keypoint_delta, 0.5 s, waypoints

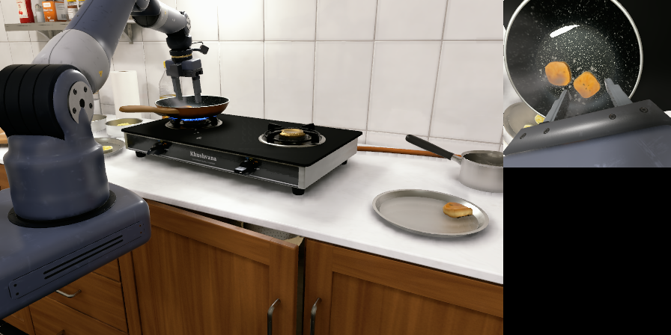R -205 194 1256, 7 99 12, 85 0 -53, 68. Base. Camera 1242, 0 33 95, 100 1 0

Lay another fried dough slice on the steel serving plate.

R495501503500500500501501501 B500500500
